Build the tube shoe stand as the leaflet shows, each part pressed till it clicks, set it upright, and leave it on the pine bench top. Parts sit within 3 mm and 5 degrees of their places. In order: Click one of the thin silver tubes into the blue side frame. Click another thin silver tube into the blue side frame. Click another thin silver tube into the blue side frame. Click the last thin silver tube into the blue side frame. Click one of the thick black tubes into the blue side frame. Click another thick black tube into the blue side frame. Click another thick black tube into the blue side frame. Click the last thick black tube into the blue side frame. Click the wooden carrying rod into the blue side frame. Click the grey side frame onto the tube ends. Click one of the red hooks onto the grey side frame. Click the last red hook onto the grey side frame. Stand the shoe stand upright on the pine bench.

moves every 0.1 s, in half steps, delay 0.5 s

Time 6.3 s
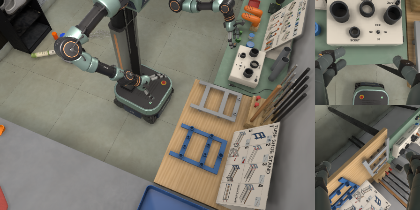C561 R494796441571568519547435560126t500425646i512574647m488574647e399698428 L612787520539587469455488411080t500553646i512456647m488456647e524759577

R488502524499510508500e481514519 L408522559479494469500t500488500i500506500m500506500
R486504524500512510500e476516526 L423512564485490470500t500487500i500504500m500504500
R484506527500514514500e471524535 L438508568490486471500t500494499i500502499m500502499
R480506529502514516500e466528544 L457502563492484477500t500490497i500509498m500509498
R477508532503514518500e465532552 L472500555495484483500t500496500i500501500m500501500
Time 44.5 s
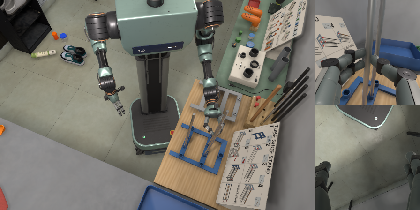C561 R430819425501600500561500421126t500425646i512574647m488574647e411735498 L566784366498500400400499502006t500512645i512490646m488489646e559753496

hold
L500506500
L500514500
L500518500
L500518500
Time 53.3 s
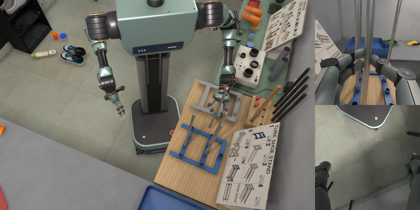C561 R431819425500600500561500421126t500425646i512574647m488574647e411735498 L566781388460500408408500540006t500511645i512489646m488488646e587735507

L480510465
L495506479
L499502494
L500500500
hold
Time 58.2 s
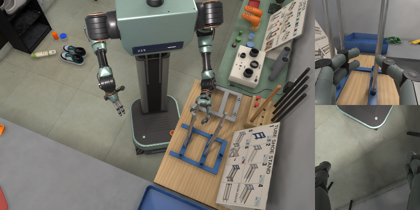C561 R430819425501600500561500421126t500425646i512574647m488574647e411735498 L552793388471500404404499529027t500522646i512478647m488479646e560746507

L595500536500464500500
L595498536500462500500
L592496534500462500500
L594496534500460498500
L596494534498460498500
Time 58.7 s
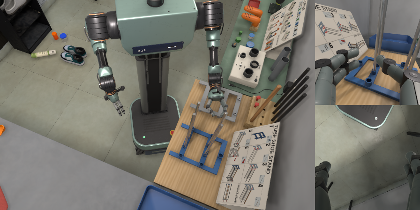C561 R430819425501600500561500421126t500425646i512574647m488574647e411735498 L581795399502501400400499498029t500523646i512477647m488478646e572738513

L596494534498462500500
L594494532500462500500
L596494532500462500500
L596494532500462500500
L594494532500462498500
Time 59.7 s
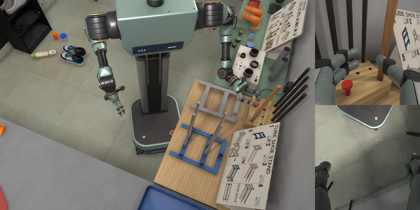C561 R431819425501600500561500421126t500425646i512574647m488574647e411735498 L635793419564500423423500436029t500523646i512477647m488478646e588730512

L556496497
L546496483500494500500
L537498478
L529498477
L516498487
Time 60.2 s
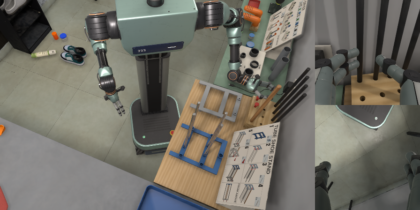C561 R431819425501600500561500421126t500425646i512574647m488574647e411735498 L657792426583500444444500417029t500523646i512477647m488478646e595729507

hold
hold
hold
hold
hold
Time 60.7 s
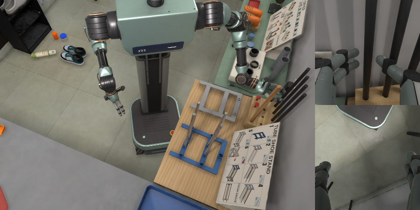C561 R431819425500600500561500421126t500425646i512574647m488574647e411735498 L668792422585500448448500415029t500523646i512477647m488478646e600731501

L496498499
hold
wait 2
L500498498t500495500i500506500m500504501
L499498496
Lt500495500i500506500m500504500
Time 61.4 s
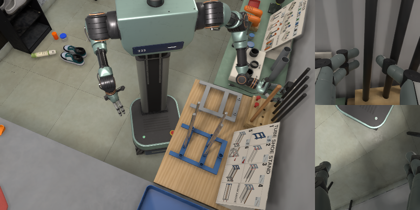C561 R431819425500600500561500421126t500425646i512574647m488574647e411735498 L668792422585500448448500415029t500523646i512477647m488478646e600731501

Lt500495500i500506500m500506500
Lt500495500i500506500m500506500
Lt500495500i500506500
Lt500499500i500501500m500506500
Lt500494498i500505498m500505498
Lt500483492i500513494m500512494
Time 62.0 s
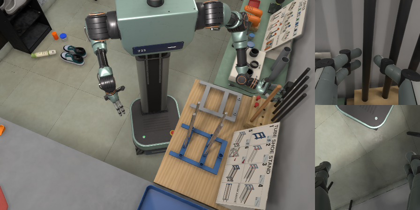C561 R431819425500600500561500421126t500425646i512574647m488574647e411735498 L668792422585500448448500415020t500519646i512483647m488481647e600731501

L500494500t500474486i500521490m500519490
L500476500t500472484i500522489m500521489
L500454498m500521490
L498434500
L494422501500498498500
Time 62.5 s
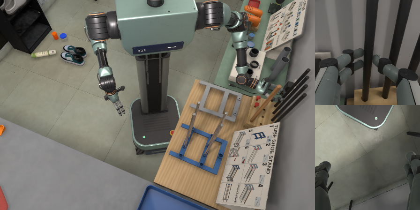C561 R431819425500600500561500421126t500425646i512574647m488574647e411735498 L668792422585500448448500415012t500516646i512487647m488487647e600731501

L477428506500494498500
L454442515500488500500
L433450524500478500500
L417454529500470498500
L408460536498472498500
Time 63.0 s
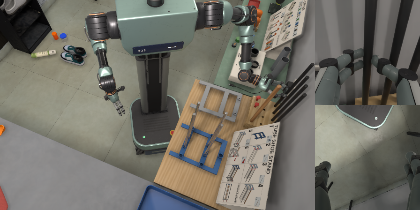C561 R431819425500600500561500421126t500425646i512574647m488574647e411735498 L668781422585501448448500415009t500514645i512487646m488487646e608721502

L411472540498478498500
L412492544500486498500
L412512544
L417526541500498498500
L421536538500496498500
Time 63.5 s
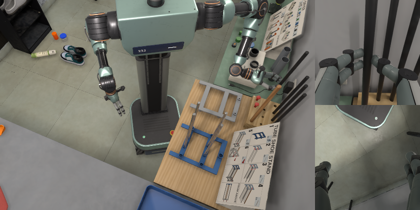C561 R431819425500600500561500421126t500425646i512574647m488574647e411735498 L652767428593501463463500407009t500514645i512487646m488487646e615708501

L426542534500494498500
L430542531500492500500
L443534525500492500500
L460524516500494500500
L481514507
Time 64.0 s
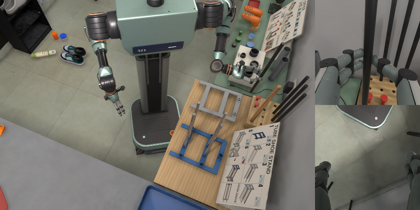C561 R431819425500600500561500421126t500425646i512574647m488574647e411735498 L629769441596500473473500404009t500514645i512487646m488487646e585722520

L494506503
hold
hold
hold
L500498498500498500500
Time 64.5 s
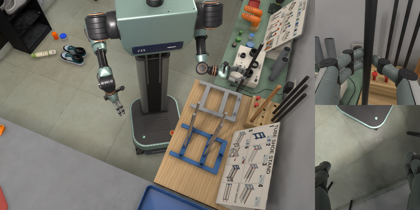C561 R430819425501600500561500421126t500425646i512574647m488574647e411735498 L614777448598500480480500402009t500514645i512487646m488487646e551730523

B500498498
B500490489
B500477476
B499464463
B499452452
B498443443
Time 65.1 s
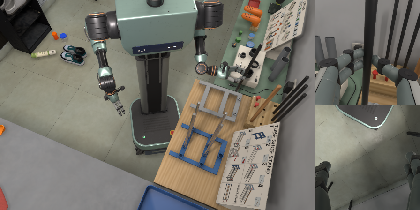C561 R430819425501600500561500421126t500425646i512574647m488574647e411735498 L614778448598500480480500402009t500514645i512487646m488487646e550731523

B498438437
B497438436
B498440438
B498445442
B498454451
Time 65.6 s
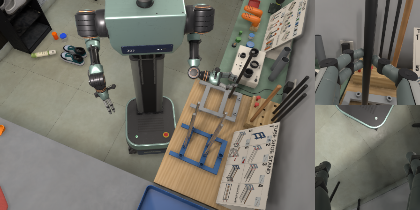C561 R413819430500600500553500415126t500425646i512574647m488574647e400734504 L598778434595500470470500405009t500514645i512487646m488487646e540731515

B499464462
B500475475
B500490490
hold
hold
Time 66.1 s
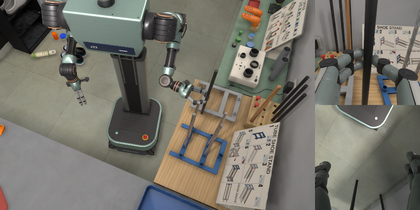C561 R373819448501600500532500405126t500425646i512574647m488574647e379735522 L553777408586500449449500414009t500514645i512487646m488487646e518731500

hold
hold
hold
hold
hold
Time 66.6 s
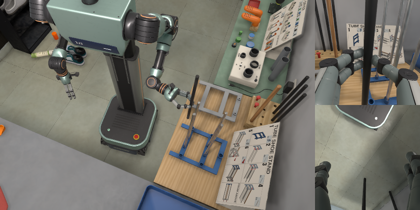C561 R360819456501600500524499403126t500425646i512574647m488574647e373735530 L537777402582500442442500418009t500514645i512487646m488487646e510731496

hold
L490500477500494500500
L477500453500488500500
L465500429500480500500
L458500411500474500500
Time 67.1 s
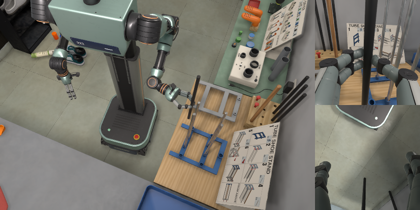C561 R361819456501600500524500403126t500425646i512574647m488574647e373735530 L537777402582500442442500418009t500514645i512487646m488487646e509731497

L454500400500468500500t500474486i500523489
L454500400502468500500
L458498397500468502500
L468498398500468502500
L486502395500468500500
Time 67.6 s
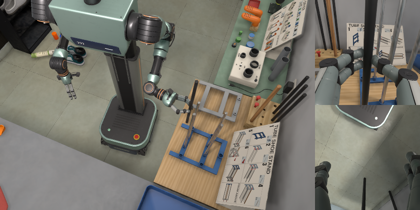C561 R361819456500600500524500403126t500425646i512574647m488574647e373735530 L534778394586500450450500414009t500514645i512487646m488487646e502740490

L508506394500470500500
L540510407500478502500
L565512419500486502500
L578512431
L580512441498498502500
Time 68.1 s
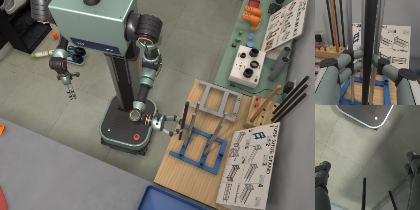C561 R361819456501600500524500403126t500425646i512574647m488574647e373735530 L523778367598500478478500402009t500514645i512487646m488487646e486760455

L574510456
L566506472
L555506488
L540506498
L522502501
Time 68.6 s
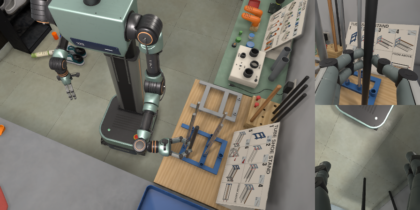C561 R361819455501600500524500403126t500425646i512574647m488574647e372735530 L534781343600499497497501400009t500514645i512488646m488487646e492760420

hold
hold
hold
L499500504
L499500506498500500500
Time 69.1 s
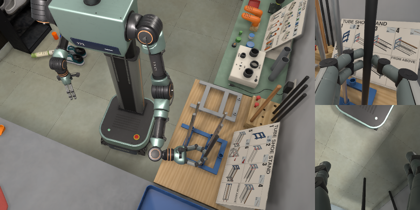C561 R361819455501600500524500403126t500425646i512574647m488574647e372735530 L551784336600500497497500400009t500514645i512488646m488487646e501756412

L499504506
L499510504
L500514502
L500514500
L500508500
hold
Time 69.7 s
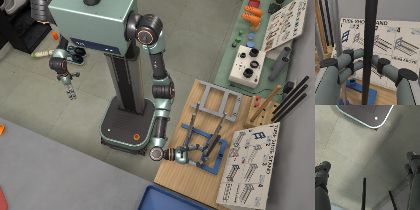C561 R361819455501600500524500403126t500425646i512574647m488574647e373735530 L552784336600500497497500400009t500514645i512488646m488487646e502756412

hold
hold
hold
L501498504
L503498504
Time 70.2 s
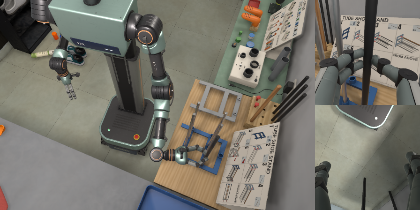C561 R361819455501600500524500403126t500425646i512574647m488574647e373735530 L552788337600500497497499400009t500514645i512488646m488487646e501756411

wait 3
L498504502
L498512502
L500518500
L500518500
L498518502
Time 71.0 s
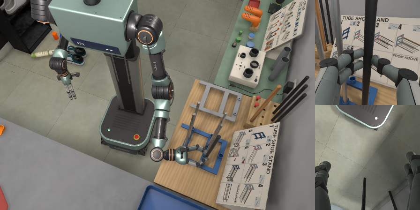C561 R361819456501600500524500403126t500425646i512574647m488574647e373735530 L552788337600500497497499400009t500514645i512487646m488487646e501756411

L499524504
L500524502
hold
L503512504
L501502504
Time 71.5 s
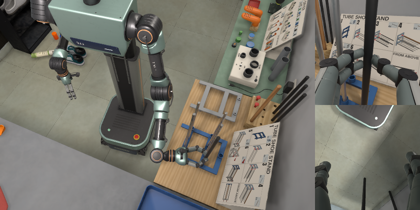C561 R361819456501600500524500403126t500425646i512574647m488574647e373734530 L552790337600499497497499400009t500514645i512488646m488487646e500756409

L501500504
hold
hold
hold
Lt500486494i500512496m500511496
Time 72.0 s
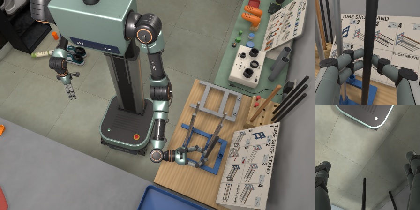C561 R361819456501600500524500403126t500425646i512574647m488574647e373735530 L552790337600499497497499400009t500514645i512488646m488487646e499755409

L502500502t500499500i500501500m500501500
Lt500501500i500499500m500499500
L498500502t500502500i500497500m500497500
L482500503t500503499i500497499m500496499
L464500505t500507500i500491500m500492500
L447498512t500507500i500493500
L437494522500502500500t500505500
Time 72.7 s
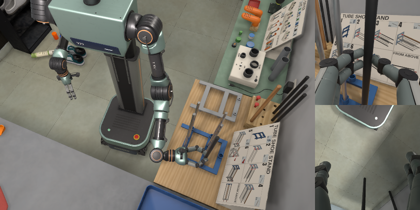C561 R361819456501600500524500403126t500425646i512574647m488574647e373735530 L552790337600500497497499400012t500515645i512487647m488486647e500756410

L423490538t500502500
L417486551500502500500
L419484565500504498500
L431484577500506498500
L457486592500510498500
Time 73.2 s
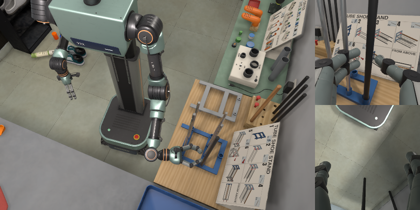C561 R361819455500600500524500403126t500425646i512574647m488574647e373735530 L543790338600500496496499400027t500523645i512479647m488479647e496757411

L486488603500518498500
L515488609502522498500
L533486608502522498500
L544484603500520498500
L549486598500518498500
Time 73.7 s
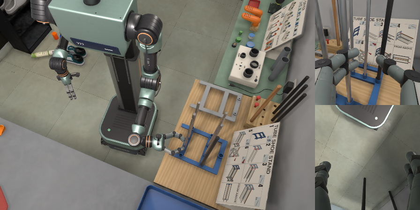C561 R361819456501600500524500403126t500425646i512574647m488574647e373735530 L523787354600501492492499400029t500524645i512478647m488478647e485762429

L548484590500514498500
L545484582500508500500
L536486563500504500500
L524492541
L513496520
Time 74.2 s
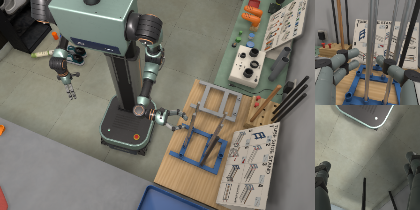C561 R361819456501600500524500403126t500425646i512574647m488574647e373735530 L529783382596500473473500404029t500524645i512478647m488478647e491756467

hold
hold
hold
hold
hold
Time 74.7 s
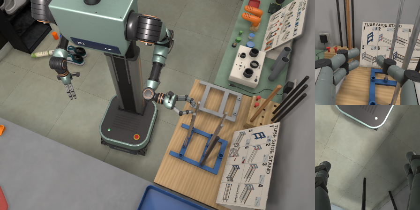C561 R361819456500600500524500403126t500425646i512574647m488574647e373735530 L539780400594500467467500406029t500524645i512478647m488478647e503743486

L500500498
L499502496
hold
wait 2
B501502505
B502509518
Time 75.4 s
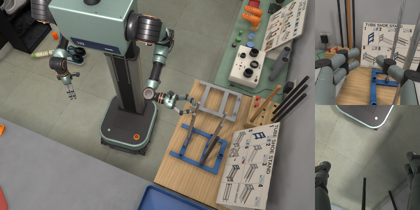C561 R361819456501600500524500403126t500425646i512574647m488574647e373735530 L539780400595500467467500405029t500524645i512478647m488478647e503743486

B504518536
L506502497 B506525551
B506529560
B506529558
B506526552
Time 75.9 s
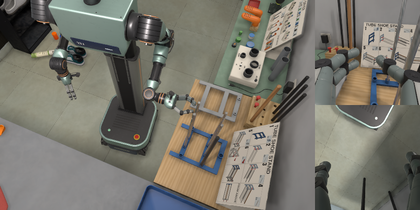C561 R361819455501600500525500403126t500425646i512574647m488574647e372735529 L540780400595500469469500405029t500524645i512478647m488478647e503743486

B504518538
B502510521
hold
hold
hold
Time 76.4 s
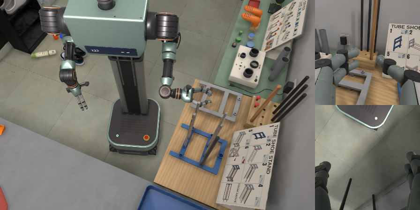C561 R380819435500600500544500410126t500425646i512574647m488574647e375735512 L565780416599500488488500401029t500524645i512478647m488478647e512743493

hold
hold
hold
hold
hold
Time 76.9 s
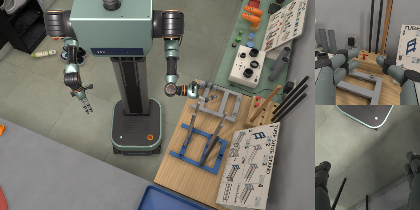C561 R384819431501600500549500413126t500425646i512574647m488574647e376735505 L570780422600500493493500400029t500524645i512478647m488478647e514743496

L522502499500506500500
L550506498500512500500
L576510496500518500500
L595514498500520500500
L605514496500520500500
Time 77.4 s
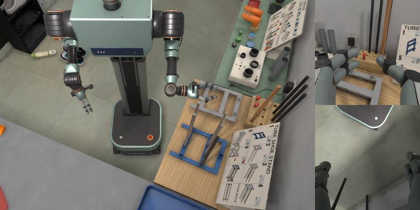C561 R384819430501600500548500413126t500425646i512574647m488574647e376735505 L571780422600500493493500400029t500524645i512478647m488478647e514743496

L604514494500516502500
L602514494500512502500
L606514494500512500500
L604514494500512500500
L605512496500514502500
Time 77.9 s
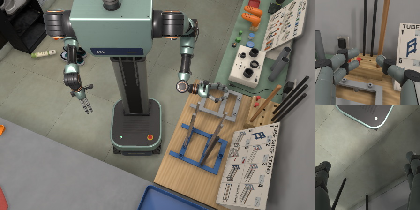C561 R384819430501600500548500413126t500425646i512574647m488574647e376735505 L589783421598499479479500402029t500524645i512478647m488478647e536737497

L603512496500516502500
L603514496500518500500
L603514496500518500500
L602514494502518500500
L591510488502514502500
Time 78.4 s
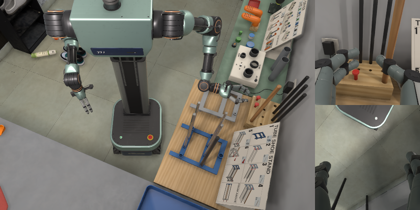C561 R384819430501600500548500413126t500425646i512574647m488574647e376735505 L618787419594500466466500406029t500524645i512478647m488478647e562725488

L578508482500510502500
L559504479
L543502477
L535500476
L527500480
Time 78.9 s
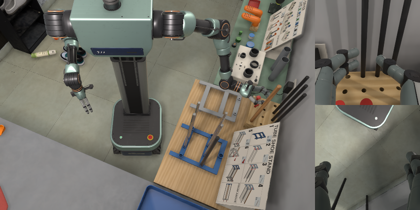C561 R385819430501600500548500413126t500425646i512574647m488574647e376735505 L647791418587500451451501413029t500524645i512478647m488478647e570722479

L514500488
L503498495
hold
hold
hold
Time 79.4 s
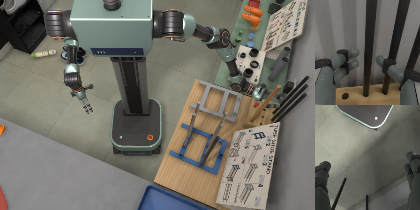C561 R385819430500600500548500413126t500425646i512574647m488574647e376735505 L662792412585500448448500415029t500524645i512478647m488478647e570729469

hold
L496496499
hold
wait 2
L500498498t500496500i500506500m500505500
hold
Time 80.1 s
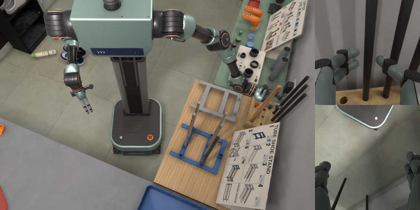C561 R385819430500600500548500413126t500425646i512574647m488574647e376735505 L663792411585500448448500415029t500524645i512478647m488478647e570730467

L500498498t500496500m500505500
Lt500496501i500506500m500506500
Lt500496501i500506500m500505500
Lt500495500i500506500m500505500
Lt500494500i500506500m500506500
Lt500499499i500501499
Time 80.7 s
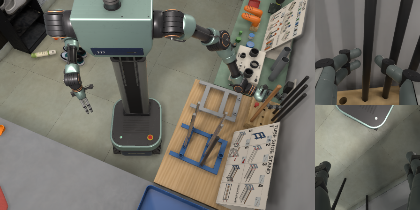C561 R385819430500600500548500413126t500425646i512574647m488574647e376735505 L663792411585500448448500415022t500520645i512482647m488481647e570730467

Lt500493497i500506497m500505498
L498492498t500482491i500514493m500512494
L498472500t500472486i500521490m500519490
L500450500t500471484i500522489m500521489
L500428498t500472485
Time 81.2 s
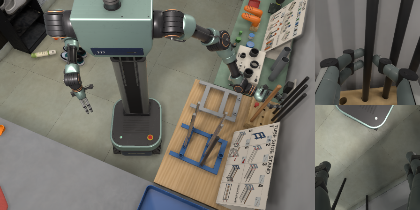C561 R385819430500600500548500413126t500425646i512574647m488574647e376735505 L663792411585500448448500415013t500517647i512487648m488487648e570730467

L494418499
L466438501500492498500
L438466503500480498500
L413482503500472500500
L399492501500470500500
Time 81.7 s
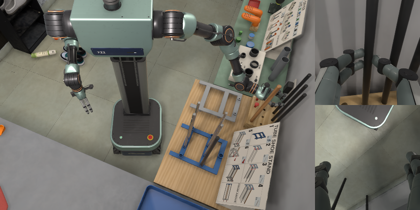C561 R385819430500600500548500413126t500425646i512574647m488574647e376735505 L663785411585500448448500415009t500515645i512488646m488488646e574723470

L393494502500472498500
L393492500500476498500
L393490500500480498500
L395490500498484498500
L392490498498490498500
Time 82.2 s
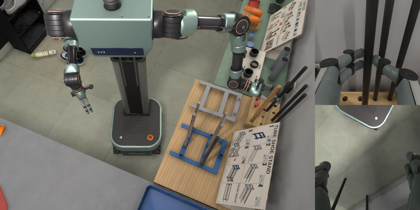C561 R385819430500600500548500413126t500425646i512574647m488574647e376735505 L649774412592501461461500408009t500515645i512488646m488488646e584701466

L391488499500492498500
L391490503
L393494504498498498500
L394504506498496498500
L396514510500492498500
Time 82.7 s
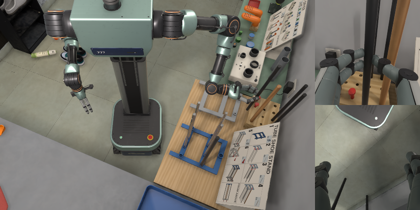C561 R385819430500600500548500413126t500425646i512574647m488574647e376735505 L620773413598501480480500402009t500515645i512488646m488488646e578711475

L401520511500484498500
L410522510500478498500
L430518507500480500500
L454510503500486500500
L478506501
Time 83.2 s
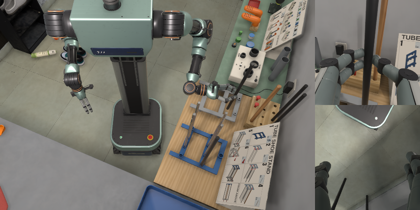C561 R385819430500600500548500413126t500425646i512574647m488574647e377735505 L592772414599501485485500401009t500515645i512488646m488488646e552732490

hold
hold
L500498500
B500499499
B498492490
